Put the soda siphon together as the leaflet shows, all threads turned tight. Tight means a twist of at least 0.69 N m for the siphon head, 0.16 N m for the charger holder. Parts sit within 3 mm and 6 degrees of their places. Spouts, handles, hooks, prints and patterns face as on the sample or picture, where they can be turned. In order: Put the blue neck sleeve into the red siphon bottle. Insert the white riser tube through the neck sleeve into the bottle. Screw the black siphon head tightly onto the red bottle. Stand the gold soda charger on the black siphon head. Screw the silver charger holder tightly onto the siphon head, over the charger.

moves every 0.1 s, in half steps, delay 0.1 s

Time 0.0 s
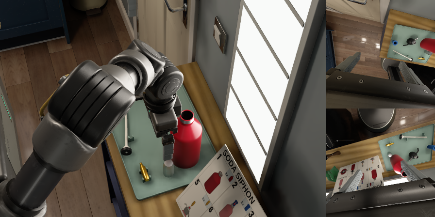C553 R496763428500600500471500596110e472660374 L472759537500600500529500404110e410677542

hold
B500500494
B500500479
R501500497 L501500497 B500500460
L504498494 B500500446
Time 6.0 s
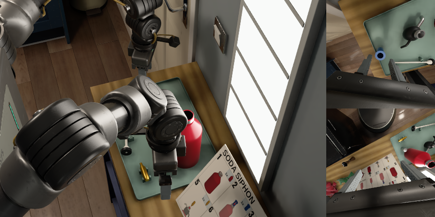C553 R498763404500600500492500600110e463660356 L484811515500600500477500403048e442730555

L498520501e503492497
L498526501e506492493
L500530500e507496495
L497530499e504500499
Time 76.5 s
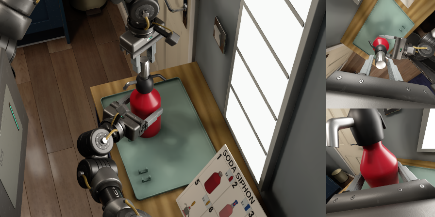C553 R487806486560521577579500439083e480786376 L485765484500600500432500427034e447682531

L500500500500566500500e497494497
L500500500500596500500
L500500500500612500496
L500500500500614500500e497494497
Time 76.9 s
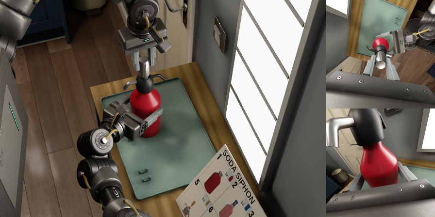C553 R487806486560521577579500439083e480786376 L485765484500600500405500468029e447681531

L500500500500616500500
L500500500500614500500
L500500500500616500500e499496496
L500500500500616500500
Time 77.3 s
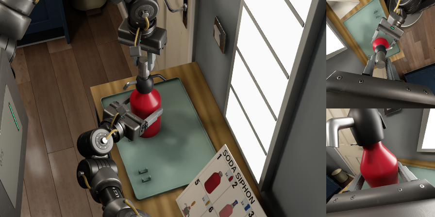C553 R487806486560521577579500439083e480786376 L485765484500600500411500546029e446680531

L500500500502616499500
L500500500502616499500e498494494
L500500500501614502500
L500500500501614502500
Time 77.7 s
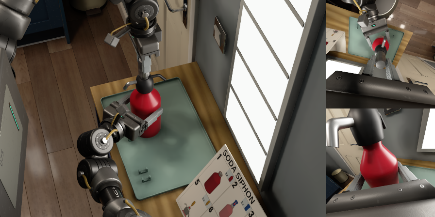C553 R487806486560521577579500439083e480786376 L485765484500600500473500596029e446679530

L500500500500614500500e499494496
L500500500500614500500
L500500500502616499500
L500500500502618499500e498494494
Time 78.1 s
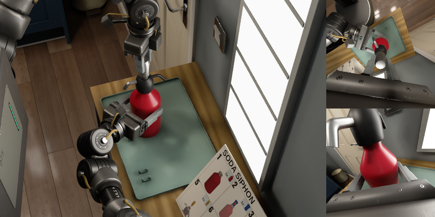C553 R487806486560521577579500439083e480786376 L485765484500600500550500587029e446678530

L500500500500616500500
L500500500500614500500
L500500500500614500500e498494494
L500500500500614500500
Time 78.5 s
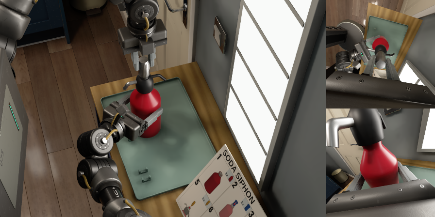C553 R487806486560521577579500439083e480786376 L485765484500600500597500523029e445678529

L500500500500614500500
L500500500502616499500
L500500500500614500500e498492494
L500500500500612500500
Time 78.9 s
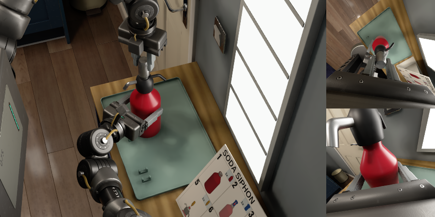C553 R487806486560521577579500439083e480786376 L485765484500600500585500447029e445677529

L500500500500586500500
L500500500502556499500
L500500500500528500500
hold
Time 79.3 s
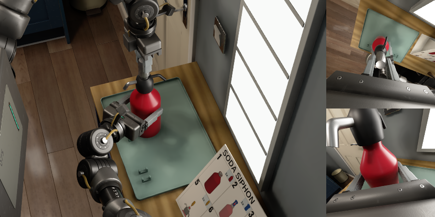C553 R487806486560521577579500439083e480786376 L485765484500600500545500411029e445676528

hold
hold
L500500500500484500511
L500500500500464500500
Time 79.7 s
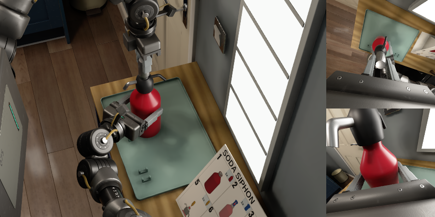C553 R487806486560521577579500439083e480786376 L485765484500600500544500410029e445676528

L500500500500432500500e500498496
L499500498500406500500
L499498498500390500500
L500500500500384500500
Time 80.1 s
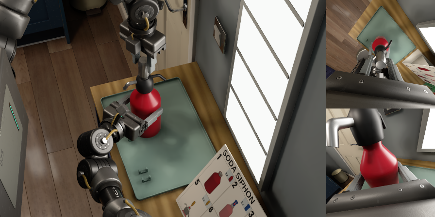C553 R487806486560521577579500439083e480786376 L485765484500600500583500444040e445676528

L500500500500384500500e501504502
L500500500500386500500
L499498498500388500500
L500500500500386500500e501502502
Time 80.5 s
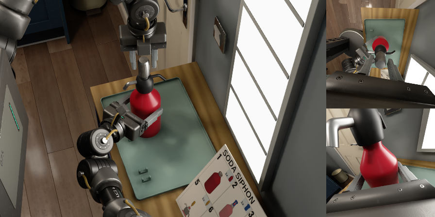C553 R487806486560521577579500439083e480786376 L485765484500600500598500521040e445677529

L500500500500386500500
L500500500502384499500
L499500498502386499500
L500500500499386498500e501502502
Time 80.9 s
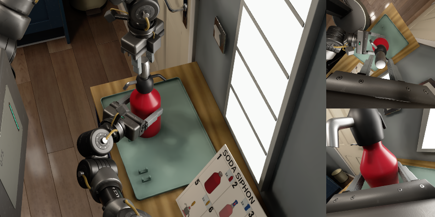C553 R487806486560521577579500439083e480786376 L485765484500600501553500585040e446678529

L500500500499386498500
L498498501500386500500
L497500499500386500500e503504501
L500500500500386500500
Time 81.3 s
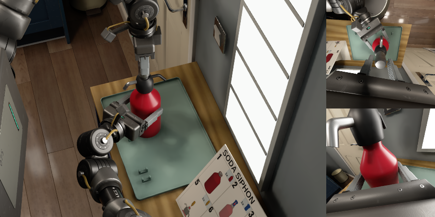C553 R487806486560521577579500439083e480786376 L485765484500600500476500597040e446679530

L500500500500384500500
L500500500500384500500e500502500
L500500500500384500500
L499500498500386500500
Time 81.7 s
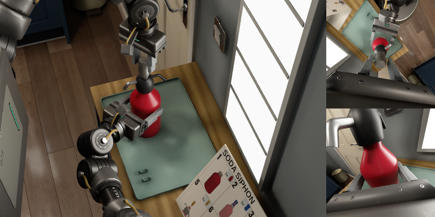C553 R487806486560521577579500439083e480786376 L485766484500600500414500550040e446680531

L499498498500386500500e503502501
L500500500500386500500
L500500500500386500500
L500500500500392500500e503504501
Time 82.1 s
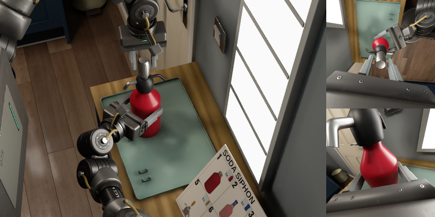C553 R487806486560521577579500439083e480786376 L485765484500600500404500473040e447681531

L500500500500414500500
L500500500500446500486
L499500498500488500500
L500500500500524500500
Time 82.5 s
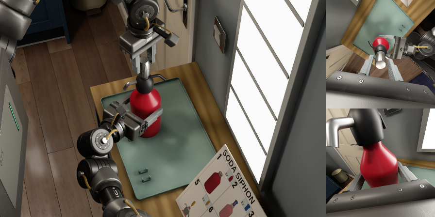C553 R487806486560521577579500439083e480786376 L485765484500600500430500429040e447682531

L500500500500566500500
L500500500500596500500e496492495
L500500500500610500500
L500500500500614500497
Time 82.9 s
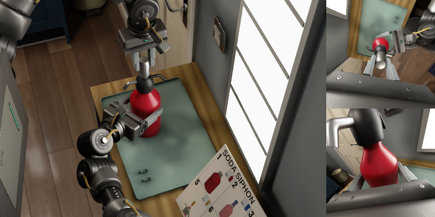C553 R487806486560521577579500439083e480786376 L485765484500600500404500471029e447681531

L500500500500614500500
L500500500500616500500e497494497
L500500500500616500500
L500500500500614500500
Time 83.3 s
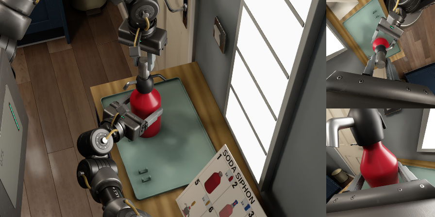C553 R487806486560521577579500439083e480786376 L485766484500600500412500548029e447681531

L500500500500614500500e499494496
L500500500500614500500
L499500498500614500500
L500500500500614500500e498494494
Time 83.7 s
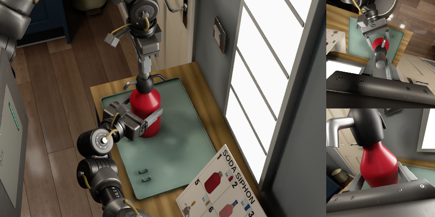C553 R487806486560521577579500439083e480786376 L485766484500600500473500596029e446679530

L500500500500616500500
L500500500500614500500
L500500500502614499500
L500500500500614500500e498494494
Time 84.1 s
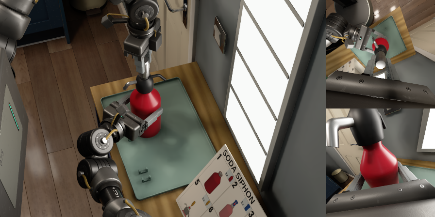C553 R487806486560521577579500439083e480786376 L485766484500600500551500586029e446679530

L500500500500614500500
L500500500500614500500
L500500500502616499500e498494494
L500500500502614499500
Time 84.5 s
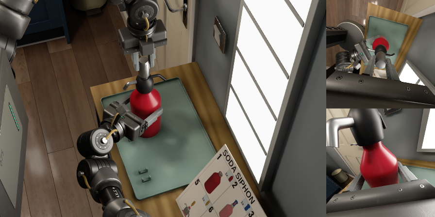C553 R487806486560521577579500439083e480786376 L485766484500600500597500524029e445678529

L500500500500614500500
L500500500501614502500e499494496
L500500500501614502500
L499500498500610500500
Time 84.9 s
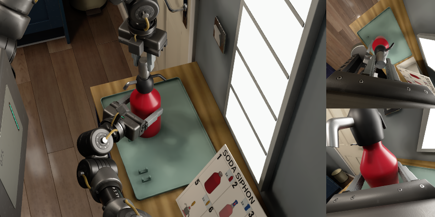C553 R487806486560521577579500438083e480786376 L485766484500600500584500446029e445677529

L500500500500584500500
L500500500500556500500e498494494
L500500500500526500500
hold
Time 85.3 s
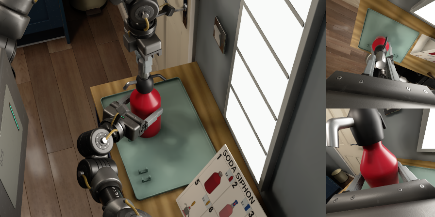C553 R487806486560521577579500438083e480786376 L485766484500600500546500411029e445677528

hold
L500500500500486500511
L500500500500466500500
L500500500500434500500
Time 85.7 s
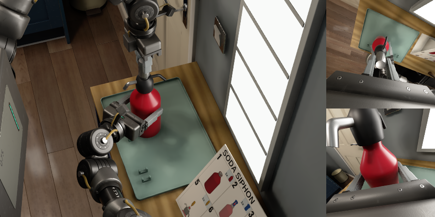C553 R487806486560521577579500439083e480786376 L485766484500600500550500413029e444676528

L500500500500406500500
L499500498500392500500e502500499
L500500500500386500500
L500498500500388500500
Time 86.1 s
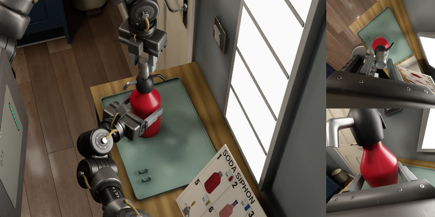C553 R487806486560521577579500439083e480786376 L485766484500600500592500461040e445677529

L500500500500388500500
L500500500500386500500e500502500
L499500498500386500500
L499498498502388499500
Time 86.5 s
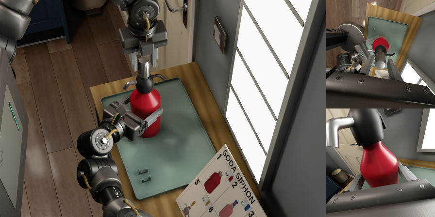C553 R487806486560521577579500439083e480786376 L485766484500600500592500539040e446678529

L499498498500388500500e503502501
L500500500500388500500
L500500500499386498500
L498500501502386499500e501504502
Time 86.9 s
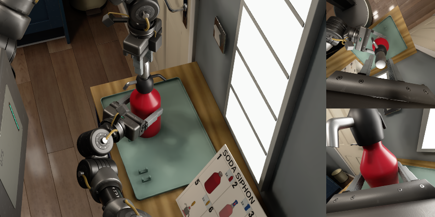C553 R487806486560521577579500439083e480786376 L485766484500600500538500592040e446679529

L500500500500388500500
L500500500500388500500
L500500500500388500500e501502502
L500500500500388500500
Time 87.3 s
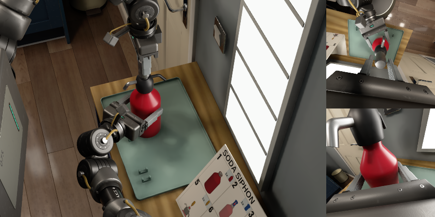C553 R487806486560521577579500439083e480786376 L485766484500600500461500592040e446680530

L499498498500388500500
L499500498500388500500e503502501
L500500500500386500500
L500500500502386499500
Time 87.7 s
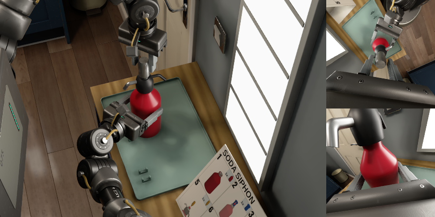C553 R487806486560521577579500439083e480786376 L485766484500600500407500537040e447681531

L500500500500388500500e502502499
L500500500500388500500
L500500500500392500500
L500500500500416500500
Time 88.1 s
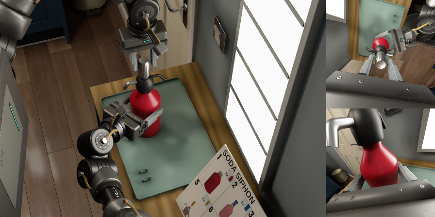C553 R487806486560521577579500439083e480786376 L485766484500600500408500461040e447681531

L500500500500448500487
L499500498500488500500
L499500498500526500500e497494497
L500500500500568500500
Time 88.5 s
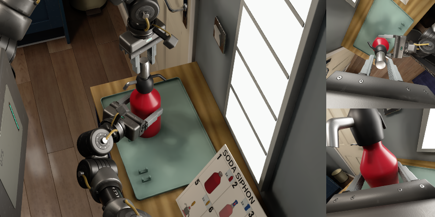C553 R487806486560521577579500439083e480786376 L485766484500600500423500437031e448682531

L500500500500598500500
L500500500500612500500e497494497
L500500500500614500496
L500500500500616500500
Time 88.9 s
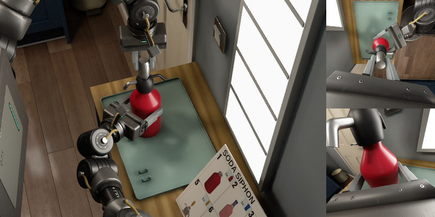C553 R487806486560521577579500439083e480786376 L485766484500600500400500498029e447681531

L500500500500618500500
L500500500500618500500e497492497
L500500500500618500500
L499500498500618500500
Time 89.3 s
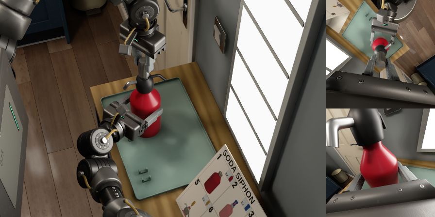C553 R487806486560521577579500438083e480786376 L485766484500600500430500571030e447680531

L498500501500618500500e497496497
L500500500500620500500
L500500500502618499500
L500500500502620499500e498494494
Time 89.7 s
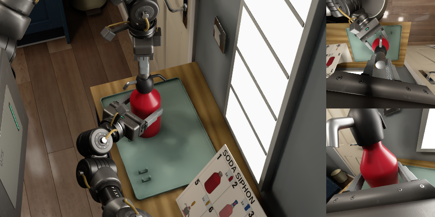C553 R487806486561521577578500438083e480786377 L485766484500600500503500600030e446679530

L500500500500618500500
L500500500501618502500
L500500500501614502500e500492494
L500500500500588500500
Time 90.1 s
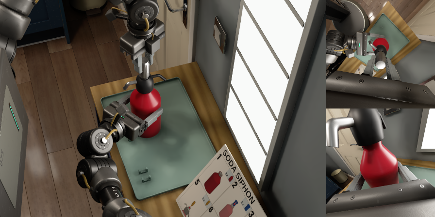C553 R487806486561521577578500438083e480786376 L485766484500600500574500567030e446679530

L498500501500560500500
L500500500500530500500
hold
hold
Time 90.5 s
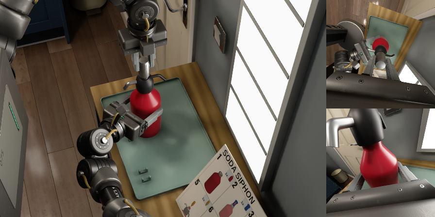C553 R487806486560521577579500438083e480786376 L485766484500600500594500535029e446678529

hold
L499500498500512500500
L499500498500528500500
L499500498500556500500
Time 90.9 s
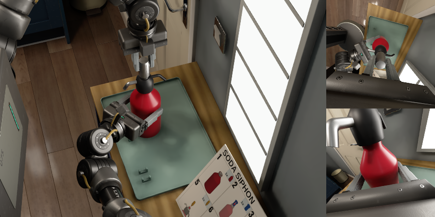C553 R487806486560521577579500438083e480786376 L485766484500600500595500531029e446678529

L500500500500580500500
L500500500500594500500e497494497
L500500500500590500500
L499498498500570500500
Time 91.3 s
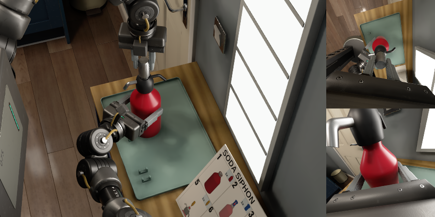C553 R487806486561521577578500438083e480786377 L485766484500600500597500478029e446678529

L498500501500548500500
L498500501500524500500
L498500501500510500500
hold
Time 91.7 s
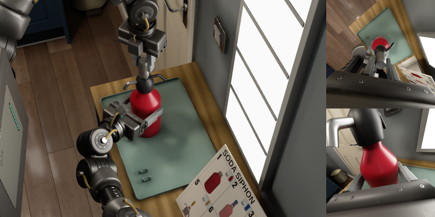C553 R487806486561521577578500438083e480786377 L485766484500600500588500452029e445677529

hold
L500500500500510500490
L500500500500524500500
L500500500501546502500e498494494
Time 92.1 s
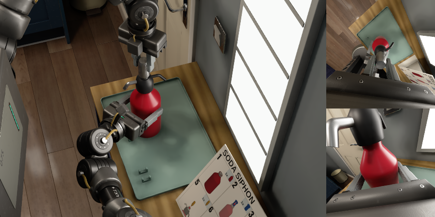C553 R487806486561521577579500438083e480786377 L485766484500600500585500448029e445677529

L499500498501560502500
L499500498500554500500
L497500499500540500500
L498500501500524500500
